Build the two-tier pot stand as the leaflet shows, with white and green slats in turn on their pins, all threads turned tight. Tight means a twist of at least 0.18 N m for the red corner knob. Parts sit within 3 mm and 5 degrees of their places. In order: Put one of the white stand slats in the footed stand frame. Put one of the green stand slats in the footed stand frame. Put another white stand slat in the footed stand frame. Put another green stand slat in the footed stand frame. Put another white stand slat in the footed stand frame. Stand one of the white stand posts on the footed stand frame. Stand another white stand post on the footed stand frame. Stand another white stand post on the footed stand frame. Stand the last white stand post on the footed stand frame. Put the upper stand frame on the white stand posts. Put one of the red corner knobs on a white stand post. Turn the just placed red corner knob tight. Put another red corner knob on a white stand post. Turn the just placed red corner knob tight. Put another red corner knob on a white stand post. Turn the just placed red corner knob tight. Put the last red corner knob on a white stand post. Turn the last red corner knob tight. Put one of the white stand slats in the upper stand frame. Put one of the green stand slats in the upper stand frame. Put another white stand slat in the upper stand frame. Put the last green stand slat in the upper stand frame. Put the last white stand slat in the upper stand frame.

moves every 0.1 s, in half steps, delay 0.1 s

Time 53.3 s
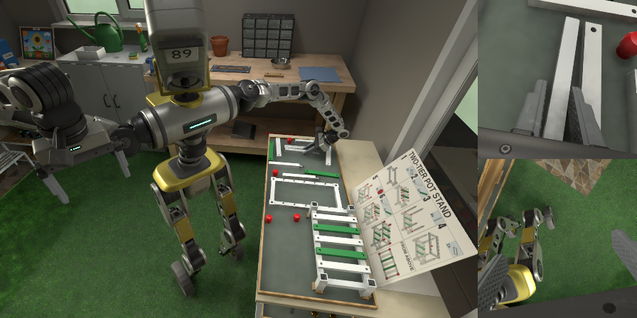C541 R426594337500600500420500440110e363558366 L582706500430571513518500598024e571615491

L500500500
hold
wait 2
L500480498
L501460490500502498500
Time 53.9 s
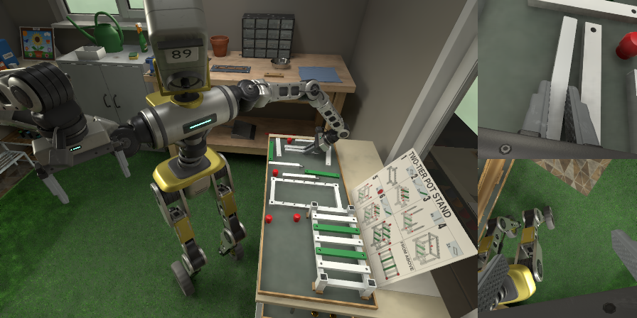C541 R427594337500600500420500440110e363558366 L582705500430570513518500598016e571615491

L504448460498508492500
L507444423495516486500
L512444397495522478500
L513448385492526474500
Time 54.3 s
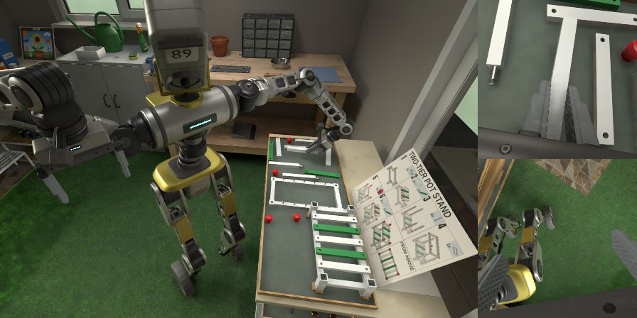C541 R426594337500600500420500440110e363558366 L584694488438577517527500596016e567607499

L515452379488528473500
L516456377486532471500
L516458375484534469500
L516458373480536469500
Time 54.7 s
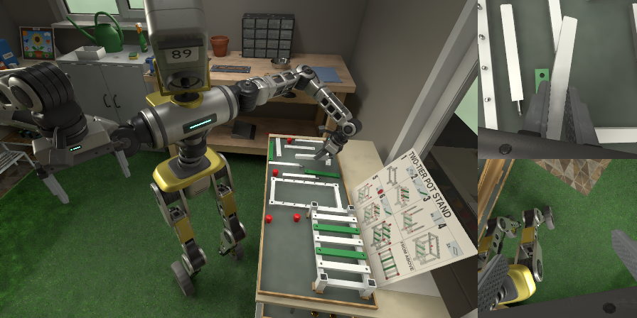C541 R427594337500600500420500440110e363558366 L587684462461590522548500588016e565605501

L516460371476538469500
L516460369472540470500
L516460367470540470500
L516462365468542472500
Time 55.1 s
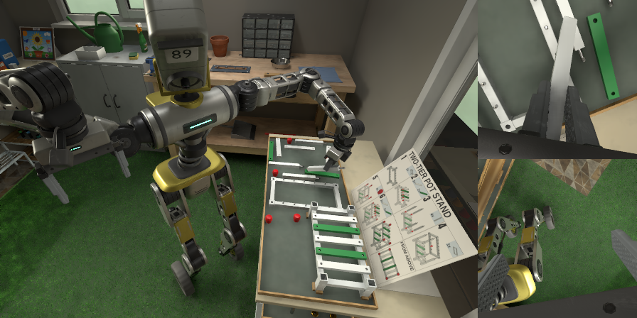C541 R427594337500600500420500440110e363558366 L591675434489599511571500570016e570606494

L516462363464542474500
L514462363462542476500e521496455
L511464361461540480500e521492451
L511464361461540482500
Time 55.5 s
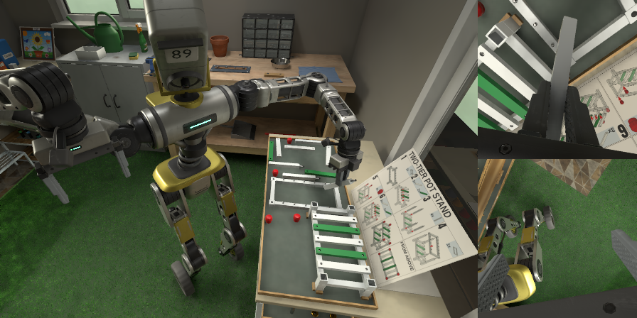C541 R427594337500600500420500440110e363558366 L594667404507599485589500545016e575606484

L509464361461540486500
L507466359461538490500
L507470361461536492500
L505474361464532494500
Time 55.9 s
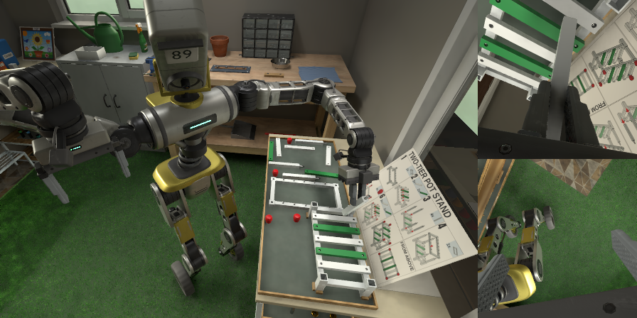C541 R427594337500600500420500440110e363558366 L595659374507589456599501517016e578606471

L505478361466530498500
L505486361470528500500e498522398
L506502365474524500500e487526393
L506516375478518501500e477532387
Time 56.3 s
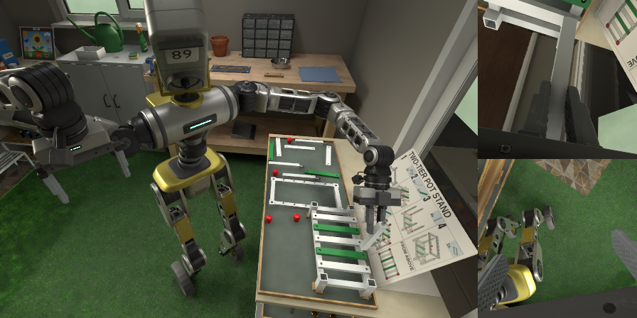C541 R427594337500600500420500440110e363558366 L596655344496576436600500494016e579610452

L505534412486510501500
L505542452
L505528484
L504512498
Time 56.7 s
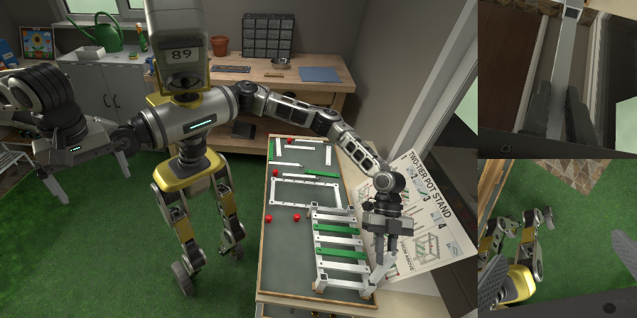C541 R427594336500600500420500440110e363558366 L596662327491571430599500487016e574617433

hold
hold
L500508500
L500514500
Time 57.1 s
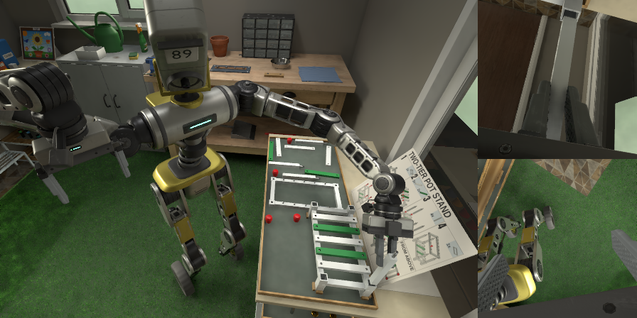C541 R426594337500600500420500440110e363558366 L597662327491571430599500487016e574617432

L500518500
L500516502
L498510500
L500502500
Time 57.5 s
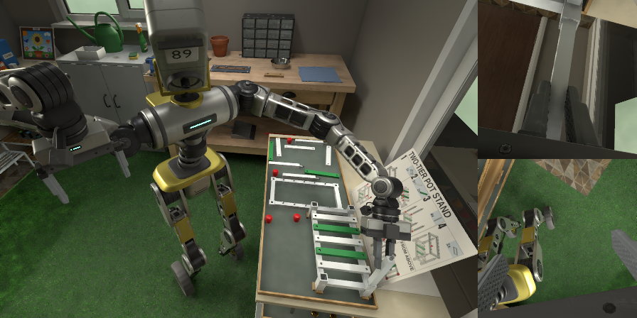C541 R426594337500600500420500440110e363558366 L597666327491571430599500487016e573619432

hold
hold
L500510500
L500522500
L500526500
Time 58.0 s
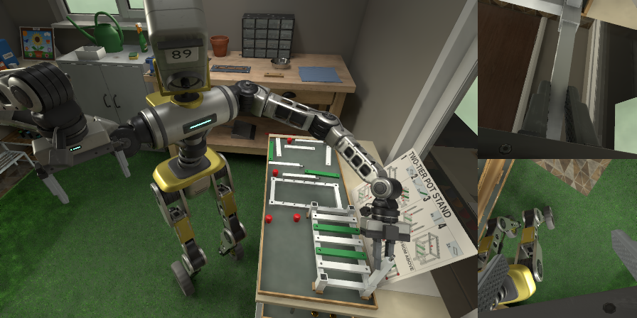C541 R426594337500600500420500440110e363558366 L596668327491571430599500487016e573620431

L500522500
L500512500
hold
hold
L500504500502500500511
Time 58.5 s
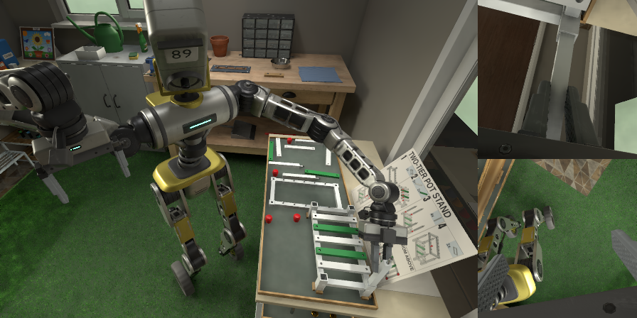C541 R426594337500600500420500440110e363558366 L597671327491571430599500487016e572622431

hold
hold
hold
hold
hold
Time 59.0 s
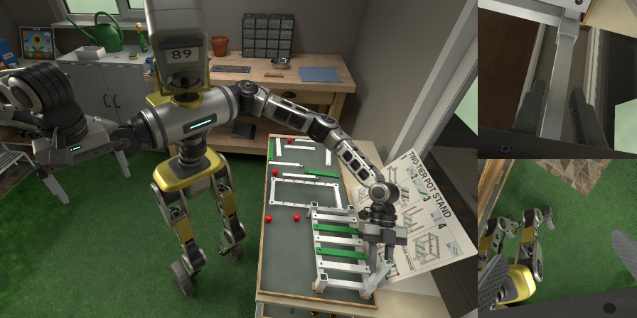C541 R426594337500600500420500440110e363558366 L597671327491571430599500487027e572622431

L501486514
L504472528500498500500
L505466542502496500500
L499470552506494500500e522468559
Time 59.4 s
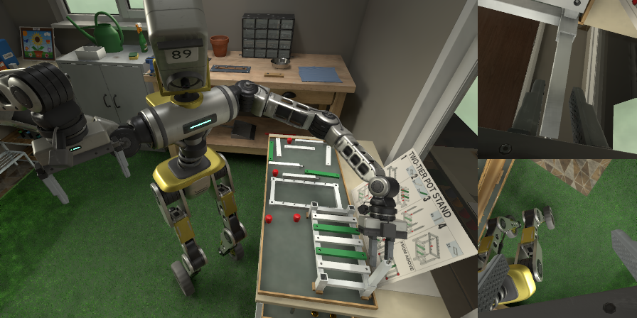C541 R426594337500600500420500440110e363558366 L597668331492571430599500489027e574621434

L489486581518486499500
L481500607530476500505
L474510624542466501500
L472518630548460505500
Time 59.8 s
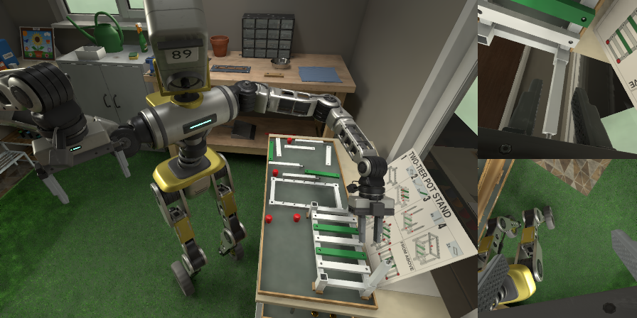C541 R426594337500600500420500440110e363558366 L594665350501582442600500502032e579613450

L470522632553456511500
L466522634557454515494e501476524
L462522633559452520500
L458522633560450526500
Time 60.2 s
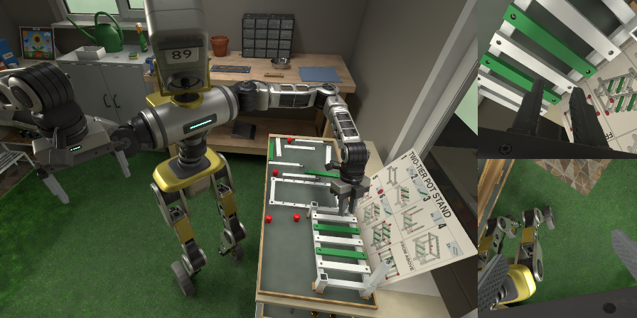C541 R426594337500600500420500440110e363558366 L587669378507598480594501535026e580607461

L456522633558448534500
L454520631554448539500
L452520629549450541500e494508540
L450520625543452543500e491508551
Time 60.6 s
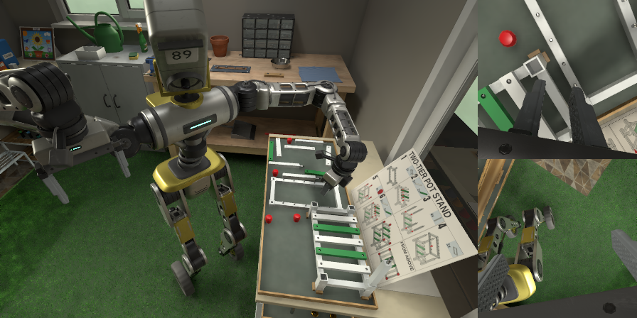C541 R427594337500600500420500440110e363558366 L578674407483597518573501568026e579607466

L449520621535456544500e488506559
L451522617529460544500
L453524613522466539500
L458528605518472531500
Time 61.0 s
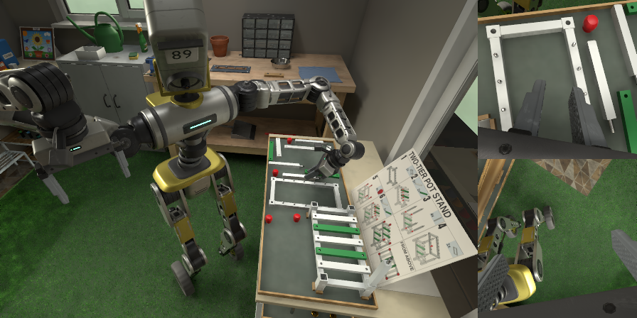C541 R426594337500600500420500440110e363558366 L567679433447580529548501588026e576608479

L469530578509482519500
L483528551504492508500
L491516525
hold
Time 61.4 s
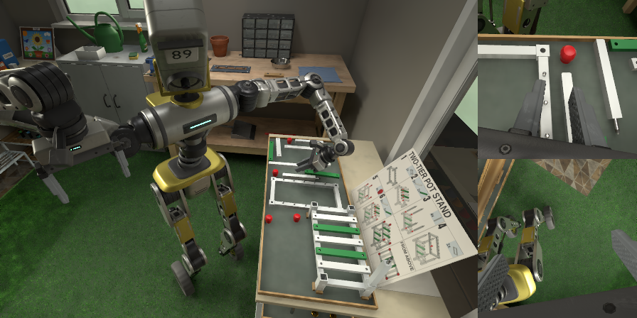C541 R426594337500600500420500440110e363558366 L562685448435571527538500593026e572609490

hold
hold
B499500505
B499500518
L500500502 B500500536
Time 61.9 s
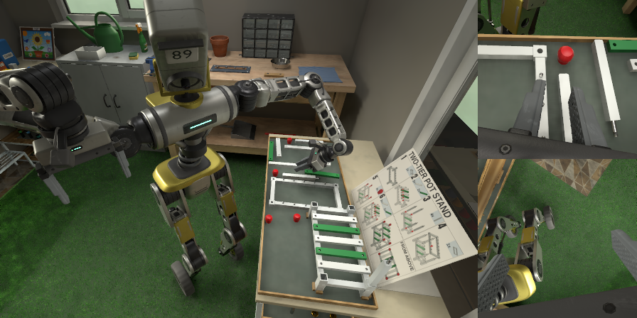C541 R427594336500600500421500439110e363558365 L561685449434571526537500593026e572609491

R502500500 B500500551
B500500560
L500500502 B500500560
B500500552
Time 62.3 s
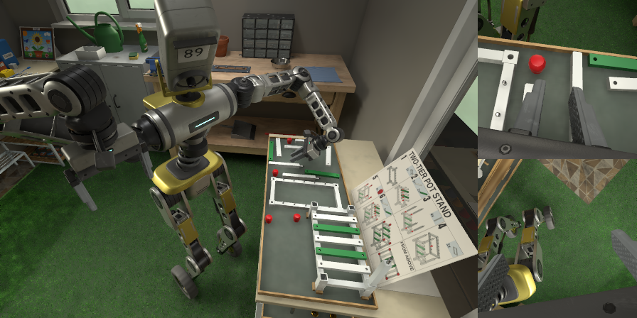C541 R443594334500600500431500428110e374558354 L557685466431571516522500598026e562609507

B500500537
L500500498 B500500519
hold
R498500500 L500500496
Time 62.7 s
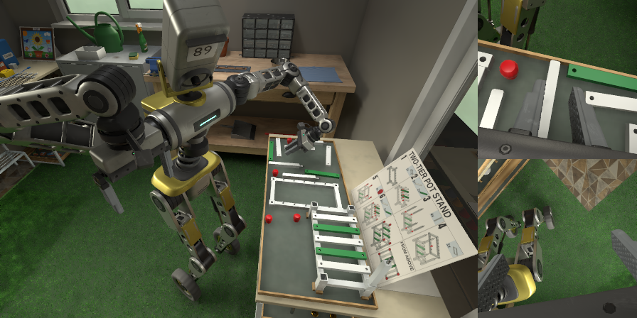C541 R453594333500600500438500421110e384558345 L554685476430571509512500599026e553609519

hold
hold
hold
L494524500
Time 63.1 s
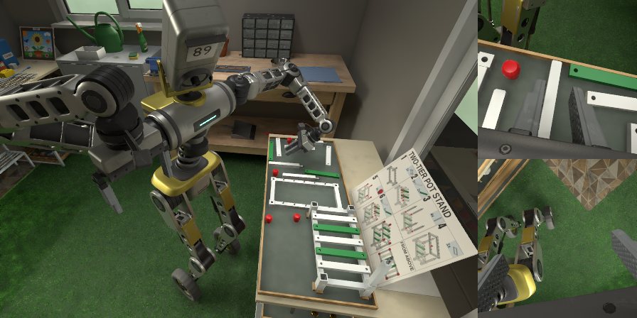C541 R452594333500600500438500421110e383558345 L554685475430571509513500599026e553609519

L488548503
L486556503
L488550503
L492532500
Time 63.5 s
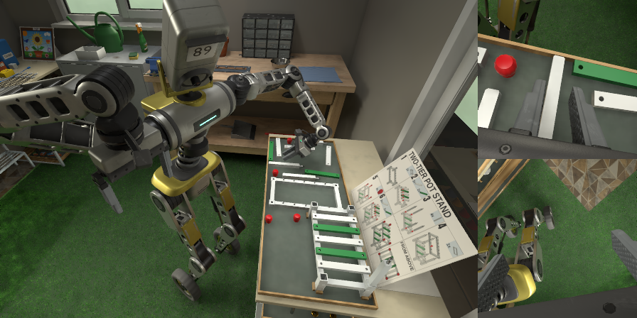C541 R452594333500600500438500421110e383558345 L552694476430571509513500599026e555611517

hold
hold
hold
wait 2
L502500500
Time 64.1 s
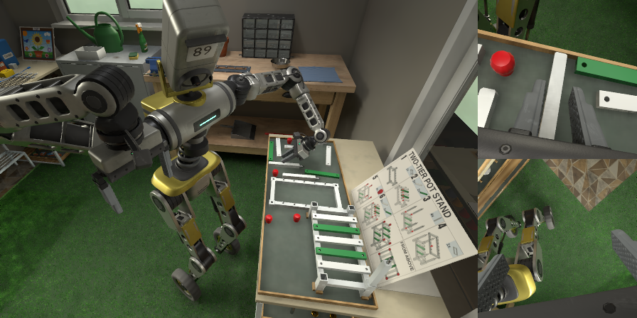C541 R452594333500600500438500421110e383558345 L551697476430571509513500599026e556613516

hold
hold
hold
L492518500
L484536501498500502500
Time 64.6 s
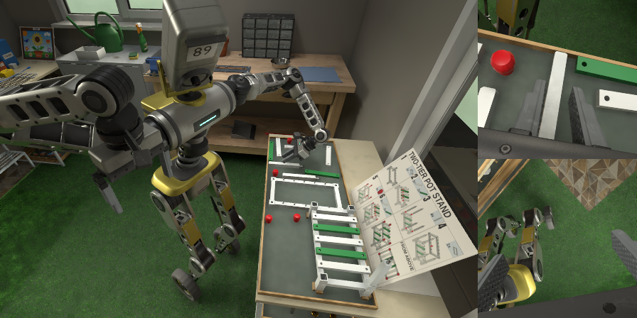C541 R452594333500600500438500421110e383558345 L551697476430571509513500599026e556613515

L482540503
L486536503500500500500
L490522501
hold
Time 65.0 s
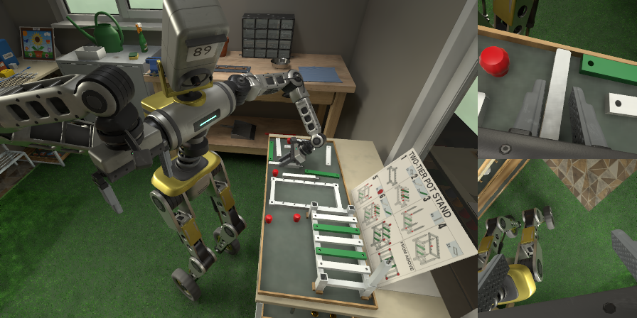C541 R452594333500600500438500421110e383558345 L548705476429570509513500599026e557615513

hold
hold
L502500500500500500474
hold
L500500500
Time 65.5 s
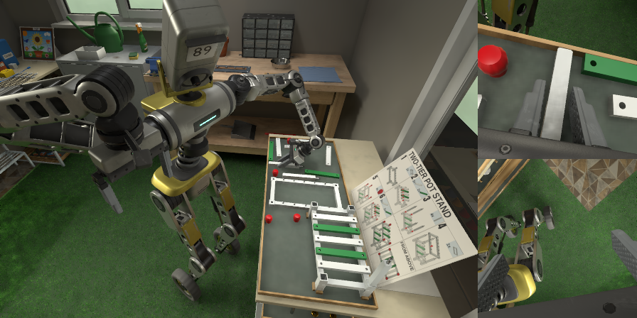C541 R452594333500600500438500421110e383558345 L547706476429570509513500599018e557616513

hold
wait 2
L500480500
L502458494500502498500
L506440466497510490500
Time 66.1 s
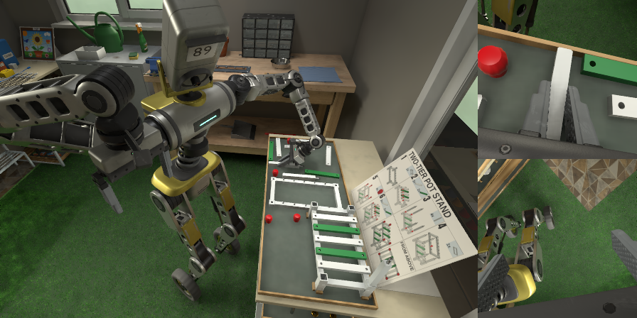C541 R452594333500600500438500421110e383558345 L547704476429570509513500599016e556615514

L510434433497520482500
L514440407494528472500
L517450389490534469500e537492448
L519458379486538465500e544492431
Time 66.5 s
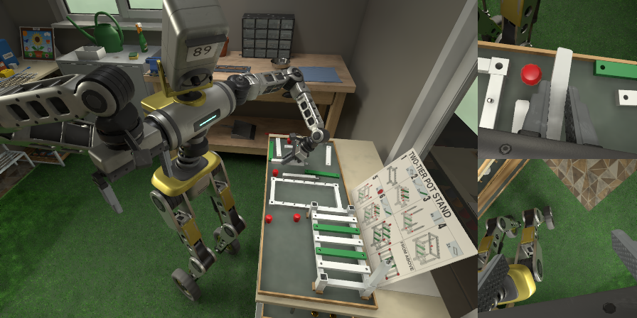C541 R452594333500600500438500421110e383558345 L550691463441579516526500597016e558612513

L520464375482542461500e543492421
L522468372477544459500
L522468370471548460500
L522470366468550462500
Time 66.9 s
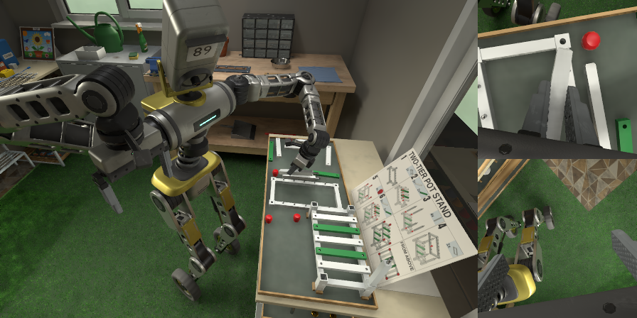C541 R452594333500600500438500421110e383558345 L554683437472594518555500584016e567610496

L522472362464550464500
L519474361458550467500e512494429
L517474361454552471500e506494441
L515474359452550475500e503502450
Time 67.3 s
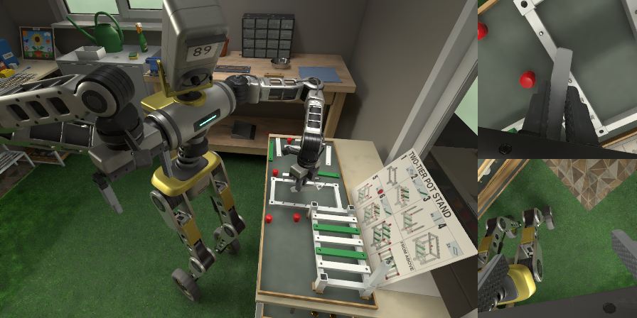C541 R452594333500600500438500421110e383558345 L558677407502600497582501557016e571609479

L513476357453548481500e501510452
L511480357453548485500e499518454
L511480359455546489500e497520452
L509482361457542493500e492526442
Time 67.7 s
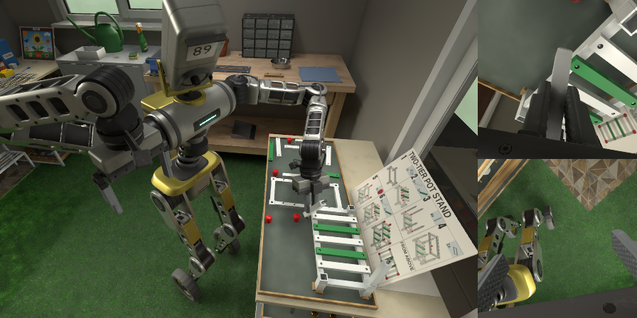C541 R452594333500600500438500421110e383558345 L561672376509592461597501523016e571611467

L509486361460538496500e488530435
L510496363464532500500e481532423
L510506373472524502500
L508518405482514501500
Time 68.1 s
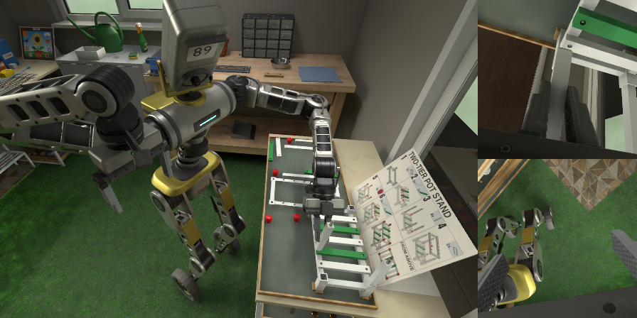C541 R452594333500600500438500421110e383558345 L562669346496577436600501494016e569616453

L507528443492506500500
L507522476
L506510494498498500500
hold
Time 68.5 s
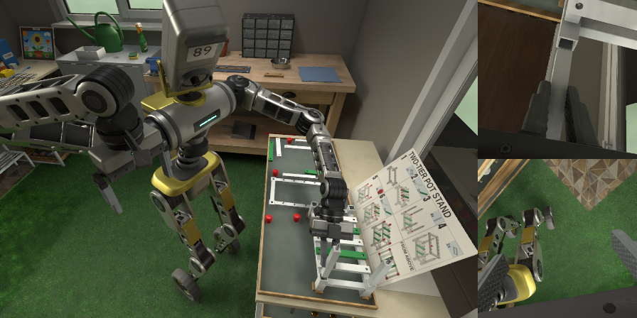C541 R452594333500600500438500421110e383558345 L562673331490571430599500487016e563622441

hold
hold
hold
L500508502
L500514502502500500500
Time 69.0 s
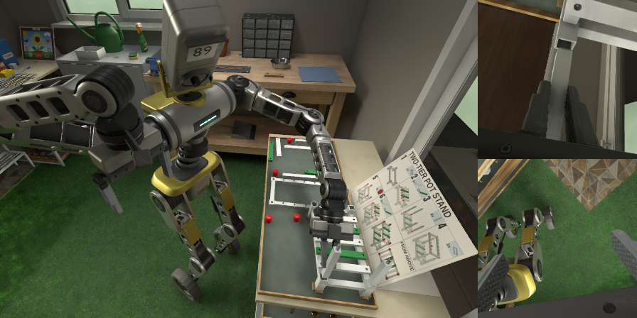C541 R452594333500600500438500421110e383558345 L563673331491571430599500488016e564623441

L500518500
L498516500
L500510500
hold
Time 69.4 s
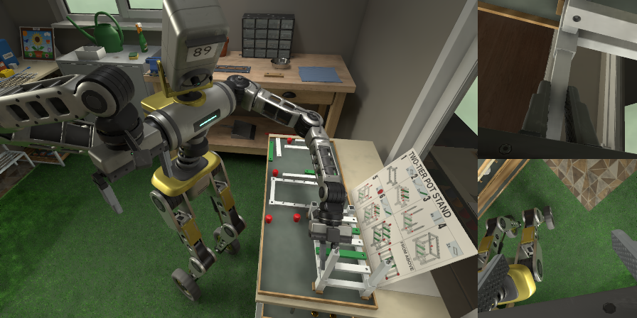C541 R452594333500600500438500421110e383558345 L563677331491571430599500488016e563624441

hold
hold
L500510502
L500522502
L500526500
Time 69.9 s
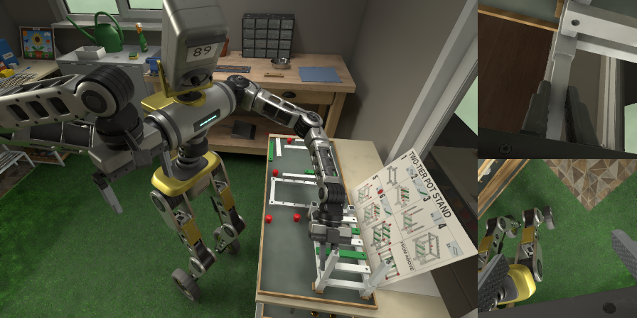C541 R452594333500600500438500421110e383558345 L563678331491571430599500488016e563625440

L500522500
L500512500
L500504502
hold
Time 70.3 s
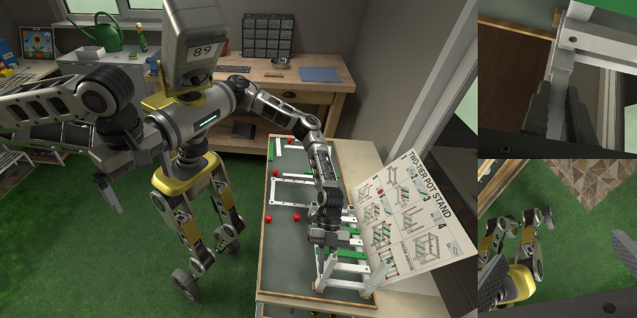C541 R452594333500600500438500421110e383558345 L563682331491571430599500488016e561628440

hold
L500502500502500500511
hold
hold
hold
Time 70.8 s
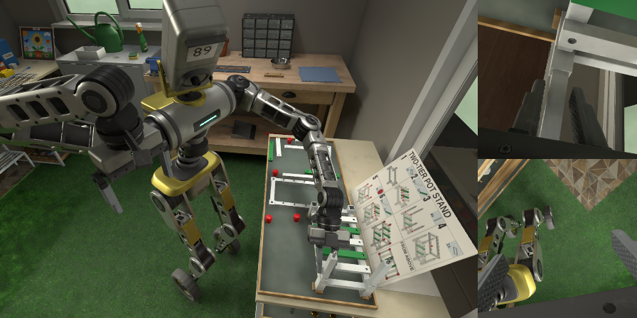C541 R452594333500600500438500421110e383558345 L563683331491572431599500488027e561628440

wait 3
L501484514
L504470530500498500500
L509466548502496500500
L512472561504494500500e528470560
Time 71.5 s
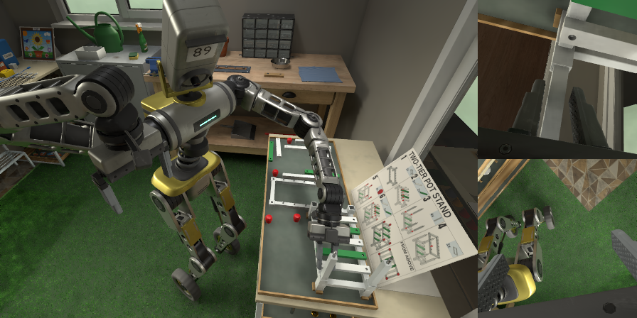C541 R452594333500600500438500421110e383558345 L563679334492572431599500488027e564626443

L520484591510488499500e529468576
L525496617518482499473e526468593
L530504632522476501500e520468597
L530510634524470503500
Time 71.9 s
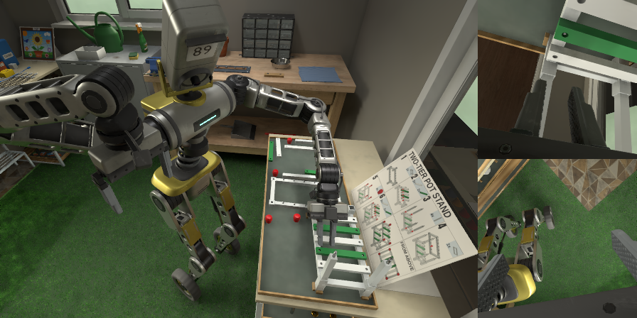C541 R452594333500600500438500421110e383558345 L567675353498577436600500497010e569619459

L528512637526468504500
L528514637528466504500
L531514638530464506500
L529516639533462510500
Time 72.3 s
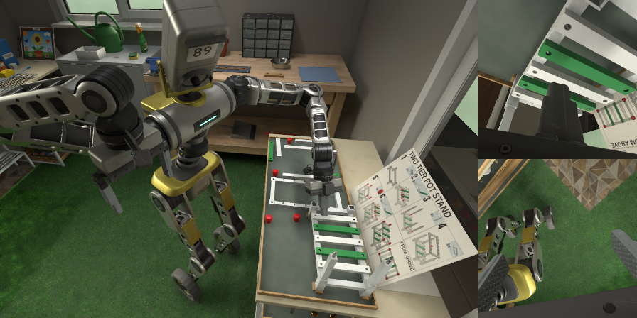C541 R452594333500600500438500421110e383558345 L573677382510587452598500521000e570614480

L527516641533460514500e484480569
L527516641533460516500e482480563
L525516641533458518500e480484559
L523516639531458520500e476490560
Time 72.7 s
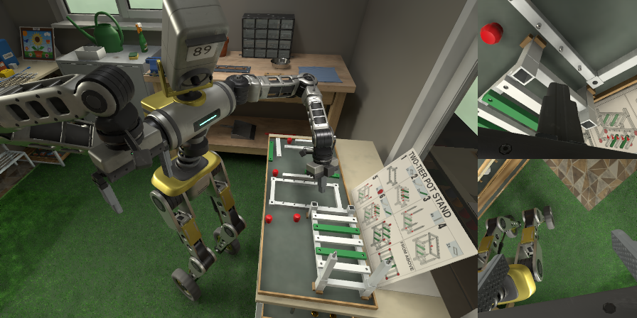C541 R452594333500600500438500421110e383558345 L580680412512596477588501548000e567610495

L521514639529458522500e473494556
L521516639528458526500e473492552
L518516637524458527500
L518514633522458527500
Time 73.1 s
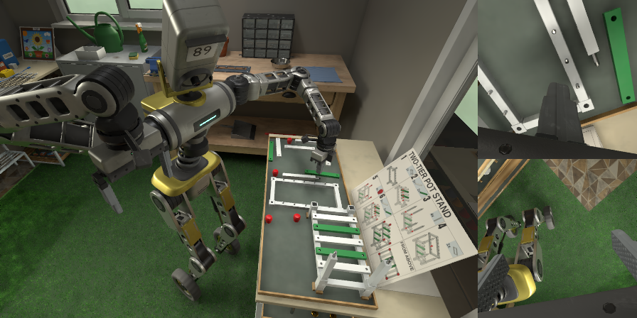C541 R452594333500600500438500421110e383558345 L584684442499600500568500573000e561608508

L516516633520460529500
L518514631516464527500
L518514629514466527500
L518516629512466525500
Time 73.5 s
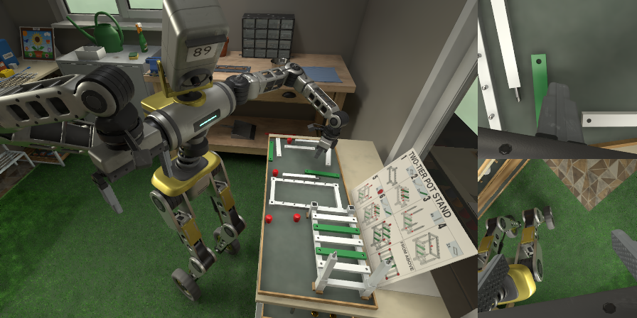C541 R452594333500600500438500421110e383558345 L588687471477597510544501590000e556608516

L518518627509470523500
L518518627507474522500
L518520623505478520500
L517524615503482516500
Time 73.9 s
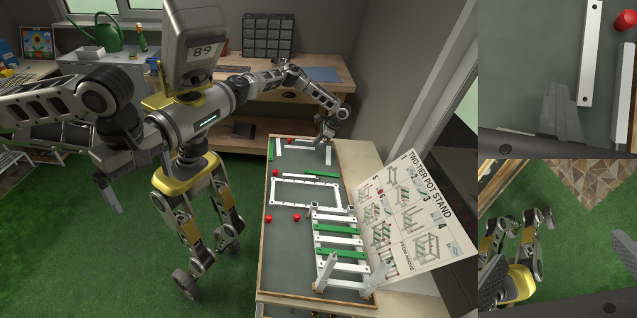C541 R452594333500600500438500421110e383558345 L592690499457590509522501598000e555610517

L514524591502488508500
L508522566
L506516536
hold
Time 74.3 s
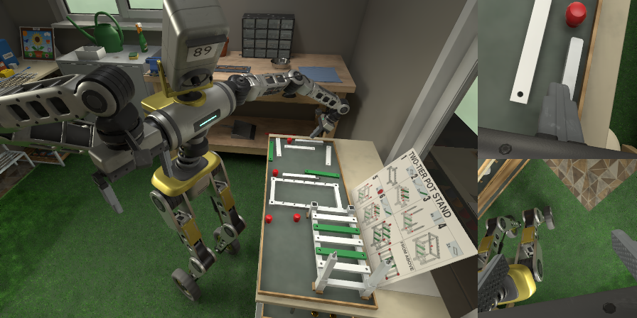C541 R452594333500600500438500421110e383558345 L595695519450586505512501599000e558615512

hold
hold
L494514500e502498498
L490528501
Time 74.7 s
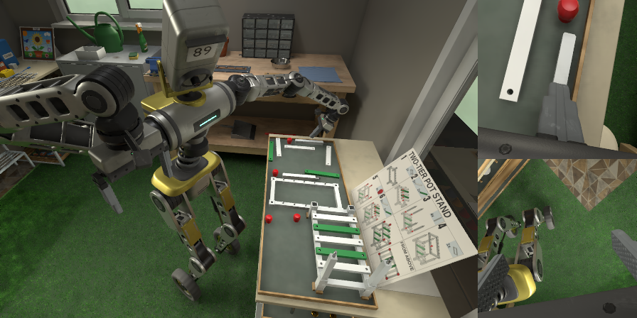C541 R452594333500600500438500421110e383558345 L595696521450587506512500599000e558616511

L492532500
L494530500
L498518496
L499506490
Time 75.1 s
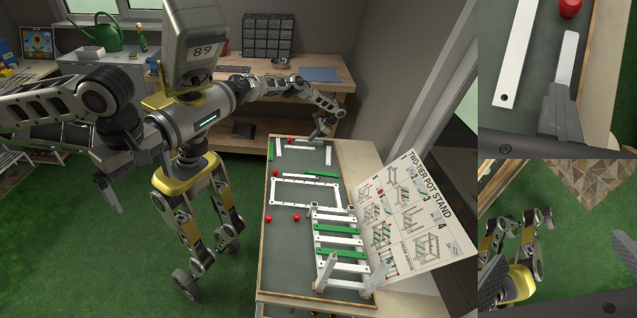C541 R452594333500600500438500421110e383558345 L593702521450587506512500599000e559618509

L499506486
L499506484
L499498488
L500488494500500500526
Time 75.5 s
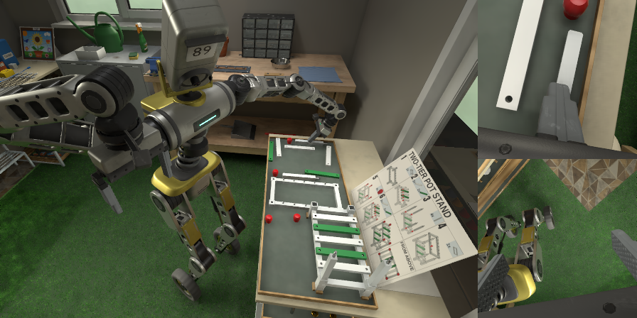C541 R452594333500600500438500421110e383558345 L593702519450587506512500599000e559618509

L498486500
L498488500
L500494500
hold
